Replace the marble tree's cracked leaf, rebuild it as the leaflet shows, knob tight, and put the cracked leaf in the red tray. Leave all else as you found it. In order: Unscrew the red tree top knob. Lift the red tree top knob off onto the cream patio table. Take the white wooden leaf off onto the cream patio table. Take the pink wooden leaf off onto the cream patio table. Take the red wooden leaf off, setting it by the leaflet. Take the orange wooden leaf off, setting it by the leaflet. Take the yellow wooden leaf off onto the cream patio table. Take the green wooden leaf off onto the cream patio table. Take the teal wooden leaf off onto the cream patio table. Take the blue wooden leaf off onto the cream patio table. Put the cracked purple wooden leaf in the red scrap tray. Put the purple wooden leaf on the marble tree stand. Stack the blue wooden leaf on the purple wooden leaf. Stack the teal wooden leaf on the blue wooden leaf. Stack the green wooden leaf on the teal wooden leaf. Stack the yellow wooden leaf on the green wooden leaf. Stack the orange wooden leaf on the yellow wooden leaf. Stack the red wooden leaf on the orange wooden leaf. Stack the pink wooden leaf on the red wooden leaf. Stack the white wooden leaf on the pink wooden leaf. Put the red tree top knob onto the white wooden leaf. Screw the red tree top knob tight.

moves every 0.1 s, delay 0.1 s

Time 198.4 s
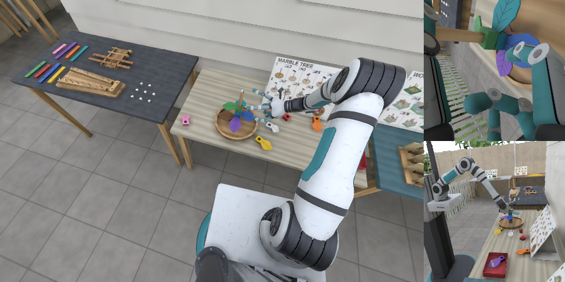C561 R560686396424557531521566428093t500393639i535489647m488483593r478530647l403468640e582569322

R526531462499513498500
R524534463498513497500
R522536465498513497500
R517535470499512498500
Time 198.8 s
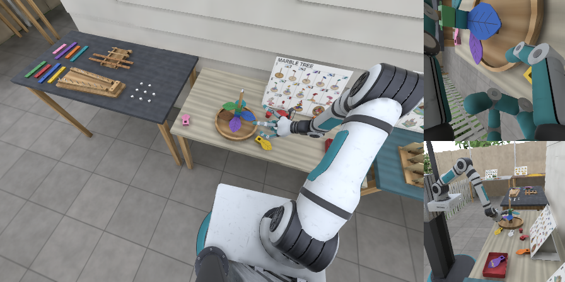C561 R571700381433560544508565424093t500393639i535489647m488483593r478530647l403468640e590569318

R512532477499509498500
R506526486499505498500
R501519494500503499500
R499510498
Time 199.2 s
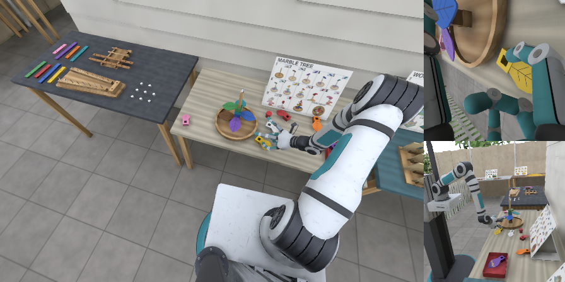C561 R576713373440562551500564423093t500393639i535489647m488483593r478530647l403468640e597576318

R499502499500500500500
hold
hold
hold
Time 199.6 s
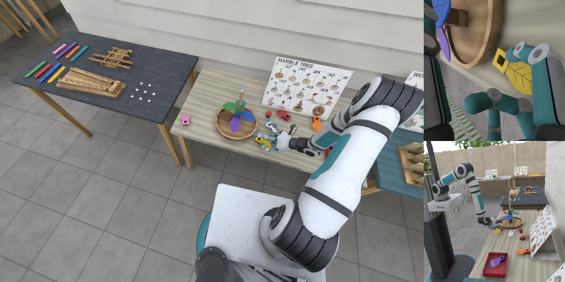C561 R575715372440561551500564423093t500393639i535489647m488483593r478530647l403468640e598578318

hold
R499499500
hold
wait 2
R496506503
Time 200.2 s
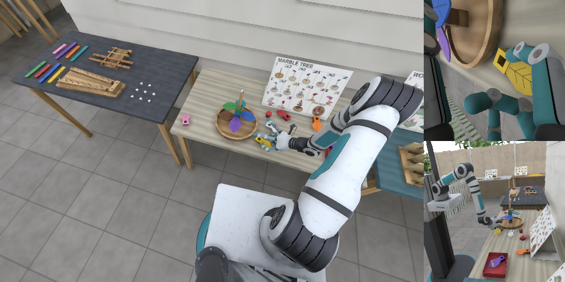C561 R575715373440562551500564423093t500393639i535489647m488483593r478530647l403468640e598578318

R491513507
R489517509
R490517507
R492516506
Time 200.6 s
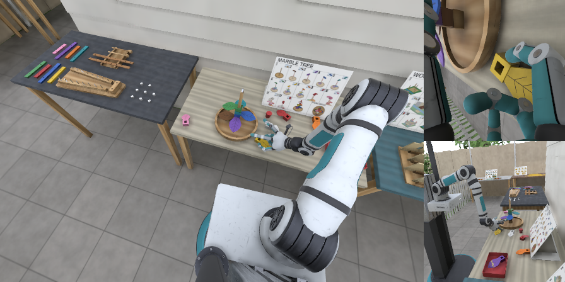C561 R572721376440562551500564423093t500393639i535489647m488483593r478530647l403468640e596583322

R494513504
R497507502
hold
hold
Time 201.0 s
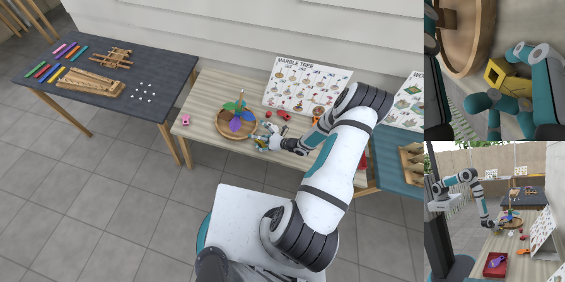C561 R570726378440561551500564423093t500393639i535489647m488483593r478530647l403468640e595588325

Ri490503500r506492500
Ri492503501r505493501
Ri491503501r506493501
Ri492502499r505493499
hold
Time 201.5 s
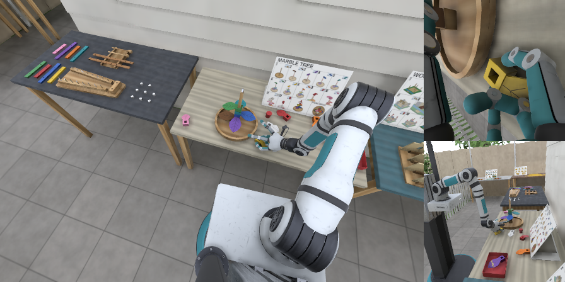C561 R570725378440562551500564423088t500393639i527492648m488483593r483523648l403468640e595588325

hold
Ri493503498r504495498
Ri491504497r507493497
Ri488506496r509491496
Ri487507494r510490495
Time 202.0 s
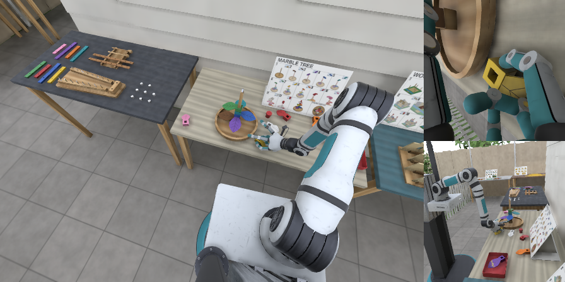C561 R570725378440562551500564423086t500393639i523492648m488483593r485520648l403468640e595588325

Ri486508493r512489494
Ri486509492r513489492
R500497499
R500489499
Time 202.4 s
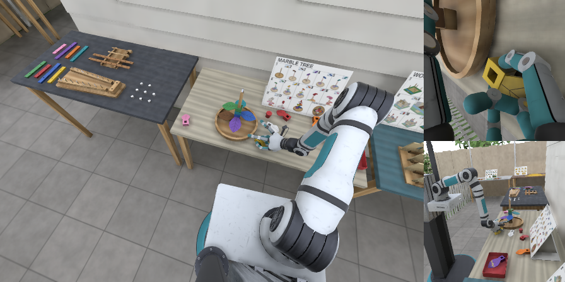C561 R570725378440562551500564423085t500393639i523492648m488483593r485519648l403468640e595588325

R500478499
R499466499498501498500
R498457500495503497500
R496454500491506495500
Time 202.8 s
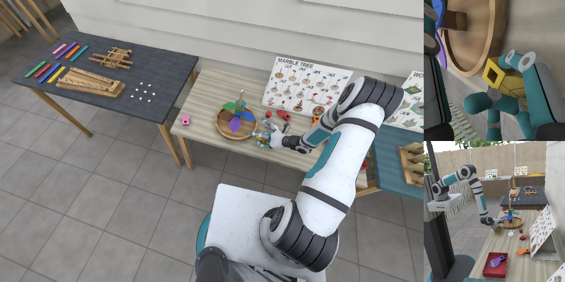C561 R569717377441563551500563422085t500393639i523492648m488483593r485519648l403468640e593579322

R495455500488509494500
R492457501488511493500
R491458501489512492500
R489458501490514491500
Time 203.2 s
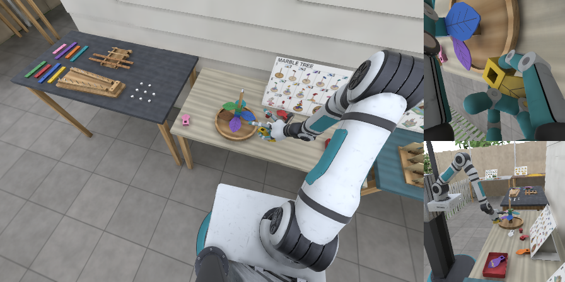C561 R568698378453575547494551414085t500393639i523492648m488483593r485519648l403468640e580557313

R487457502493515491500
R484457504496516492500
R482457505498517492500
R480459507501517493500
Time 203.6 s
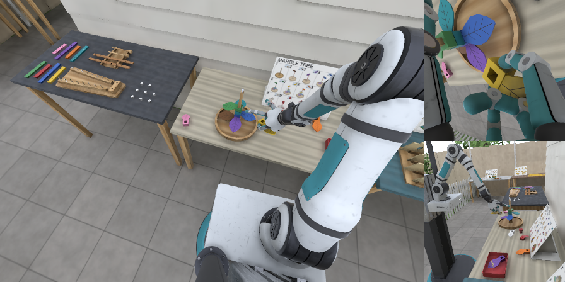C561 R563680379474585547480543412085t500393639i523492648m488483593r485519648l403468640e565540299

R479461509504517494500
R479465510506517496500
R479468511507516498500
R480470514508516499500
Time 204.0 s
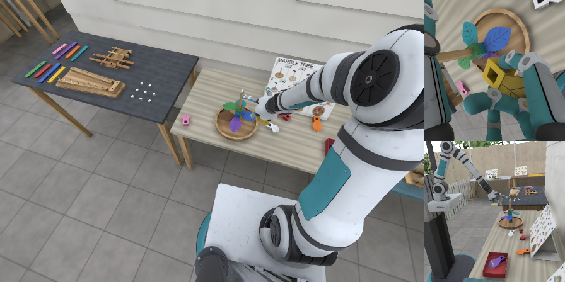C561 R555664384495584555463549421085t500393639i523492648m488483593r485519648l403468640e554532285

R480471517510516500500
R480474519511515501500
R480476521512515503500
R482480523512515504500
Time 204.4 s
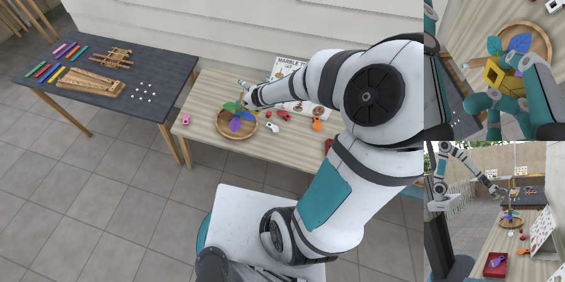C561 R546652391510575565446559440085t500393639i523492648m488483593r485519648l403468640e548531281

R484483525513514504500
R487490528511512504500
R489497530509510503500
R493505523505506502500
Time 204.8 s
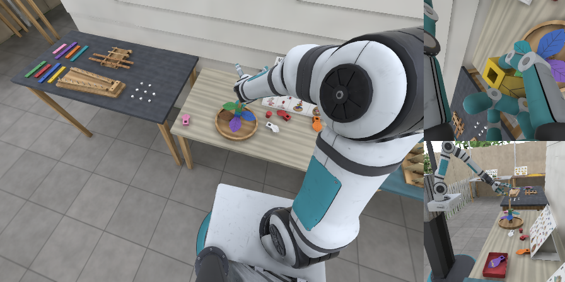C561 R539645403520564574432564463085t500393639i523492648m488483593r485519648l403468640e544533286

R496512512502503501500
R500509503
R501503499
hold
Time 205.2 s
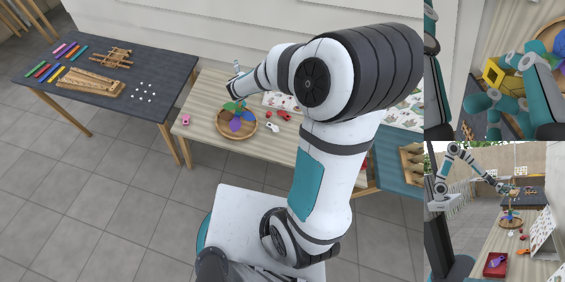C561 R537649410524561575429564470085t500393639i523492648m488483593r485519648l403468640e541537293

hold
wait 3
R502499498
hold
hold
